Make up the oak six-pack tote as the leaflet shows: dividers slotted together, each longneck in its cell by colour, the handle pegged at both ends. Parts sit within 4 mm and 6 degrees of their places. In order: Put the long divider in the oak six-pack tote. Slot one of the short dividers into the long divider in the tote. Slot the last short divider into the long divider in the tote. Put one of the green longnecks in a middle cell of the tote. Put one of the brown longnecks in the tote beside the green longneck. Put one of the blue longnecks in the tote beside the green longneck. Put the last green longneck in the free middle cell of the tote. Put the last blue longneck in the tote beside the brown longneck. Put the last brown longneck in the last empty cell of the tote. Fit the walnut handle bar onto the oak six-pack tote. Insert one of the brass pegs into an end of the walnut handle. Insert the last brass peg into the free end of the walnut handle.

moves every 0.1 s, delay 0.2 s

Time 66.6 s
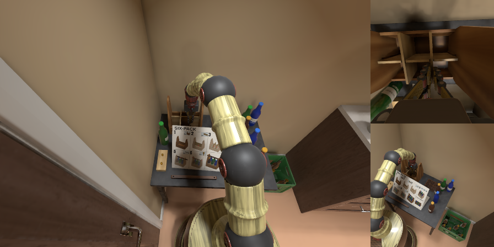C552 R512719427499600500600501496006e528583345

hold
hold
hold
hold
R501487499500499500500
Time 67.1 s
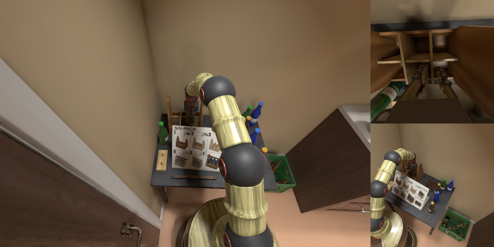C552 R512719427499600500600501496024e528583345

R501475499500498500503
R498463497500495500500
R495460494500491500511
R490458492500487500500
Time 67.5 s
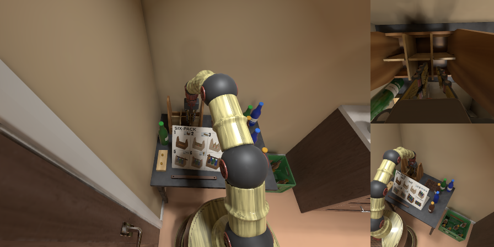C552 R511712426499600501600501499024e528580343

R486459488499484500517
R483458487500483500500
R483458487500482500511
R483461486499482500500
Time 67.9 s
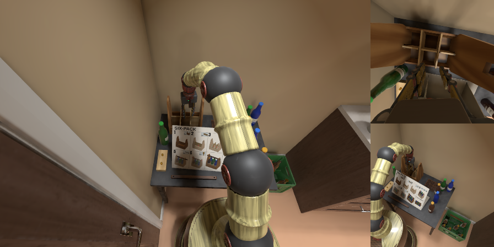C552 R506695423499600501598500519044e527570336

R484465486499482500509
R483470486499481500500
R483473486499481500500
R483478485499482500500
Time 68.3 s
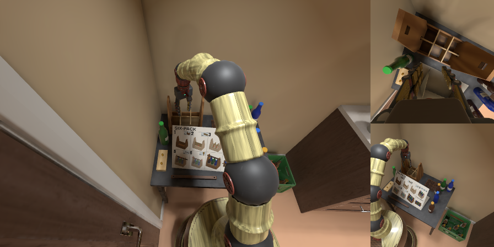C552 R498679417500600501589500545056e525560328

R483482486500482501500
R484486485500482501500
R484488485500482500500
R483490485499482500500
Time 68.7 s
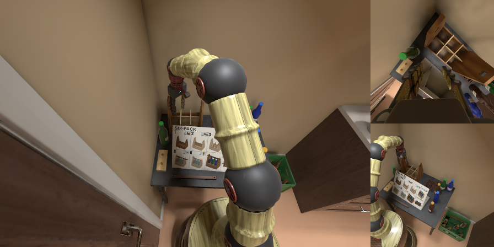C552 R491671411499600501573500568056e523555322

R483491485499482500500
R482495486500482500500
R481500488500482500500
R480506490500482500500
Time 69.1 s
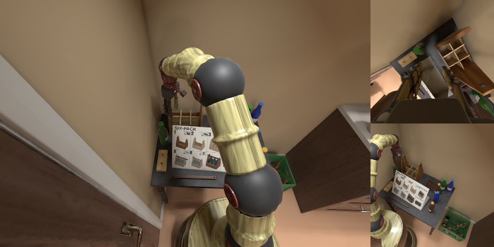C552 R483667405500600500552500585056e520552318

R479512492500482501500
R478517493500482501500
R479519494500483500500
R483517495500486500500
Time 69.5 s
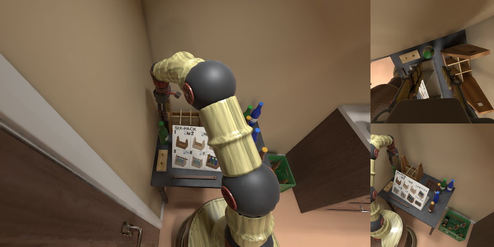C552 R473671402500600500527500596056e515553317

R489514496500489501500
R495510497500492501500
R500506499500495501500
R502503500500497500500
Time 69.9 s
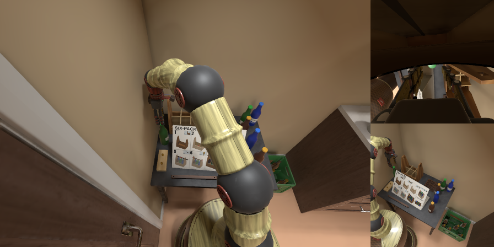C552 R467679400500600500507500600056e511557319

R502501499
hold
hold
R501498499
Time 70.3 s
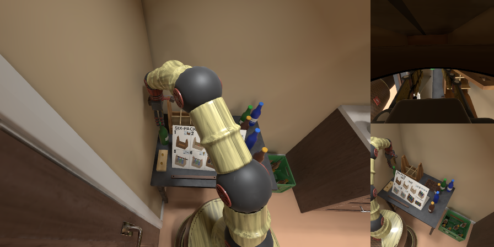C552 R466681400500600500503500600056e510559320

hold
R501500500
R500505500501500501500
R500511500
R500514499
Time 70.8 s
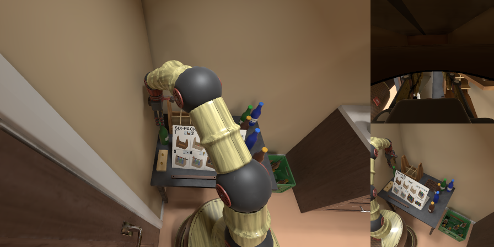C552 R466682401500600500503500600056e510559320

R500515499500500501479
R501512499
R502509499
R501504499
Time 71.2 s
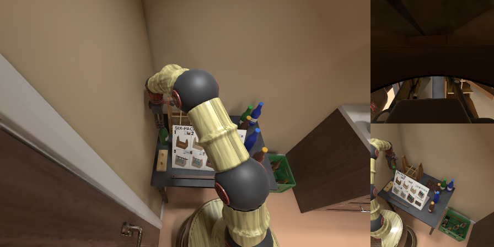C552 R466689401499600500503500600056e509562322

hold
R501498499
R502498499500500500460
R502498499500500500463
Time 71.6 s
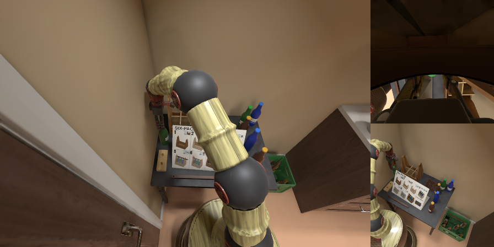C552 R465691401499600500503500600042e508563323

hold
R501498499
hold
hold
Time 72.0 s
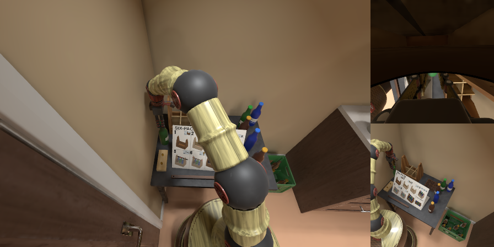C552 R466691401499600500503500600029e508563323

hold
hold
R501486499
R501472499
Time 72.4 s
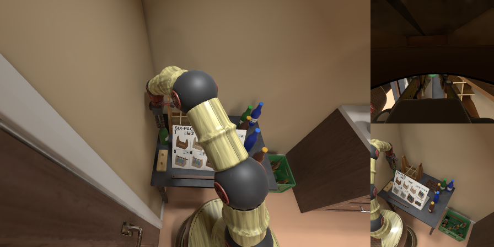C552 R466691401499600500503500600029e508563323

R501454500
R502443499
R501439500
R501440500
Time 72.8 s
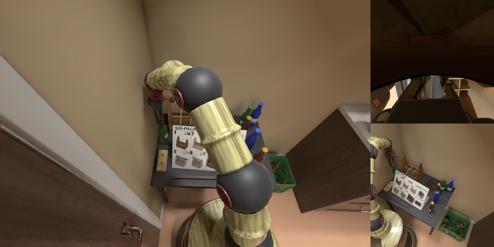C552 R466678400499600500503500600029e510559319

R500442500
R500441501
R502441500
R504441501
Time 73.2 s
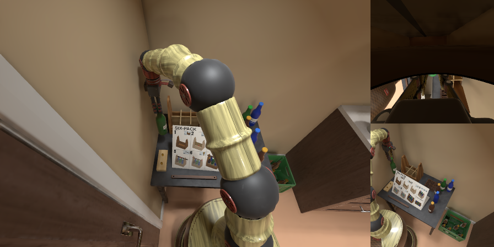C552 R466654400499600500503500600028e514550313

R510442503
R516445507
R524450511
R530458515
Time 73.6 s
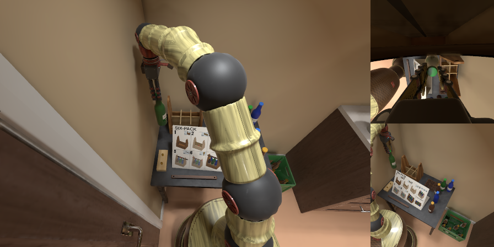C552 R468630402499600500503500600029e517545309

R533472519
R533489522
R531509526
R529524529
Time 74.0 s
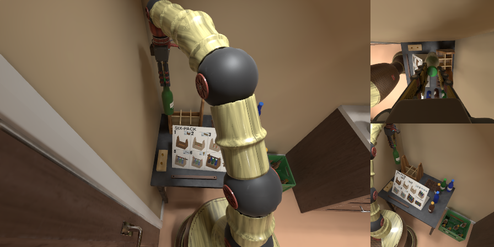C552 R480616409499600500503500600029e521544311

R526533531
R524535531
R521535531
R520535532
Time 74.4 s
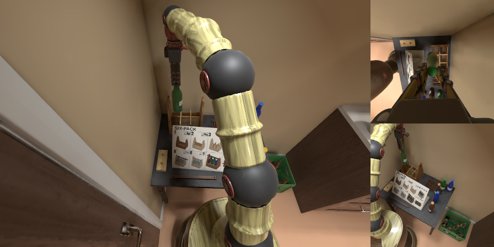C552 R492628422499600500503500600029e524549319

R518535533
R517535533
R514532528
R511528521
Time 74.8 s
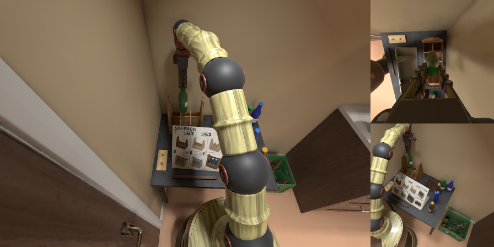C552 R500644436499600500503500600029e526561332

R506519510
R503511501
R501504497
R501500498
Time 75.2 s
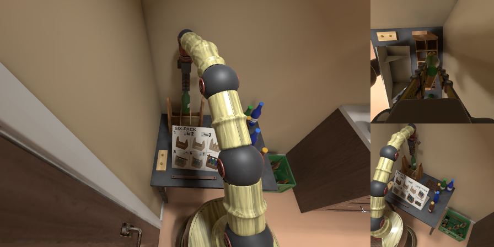C552 R503657444499600500503500600029e527571340

R501499500
hold
R501497499
hold
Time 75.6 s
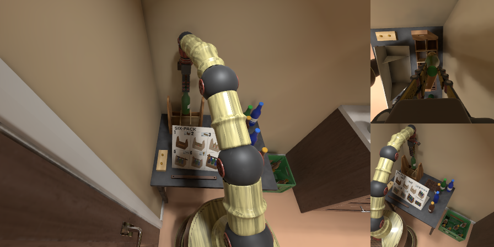C552 R503659444499600500503500600028e526572341

hold
hold
hold
R501497498
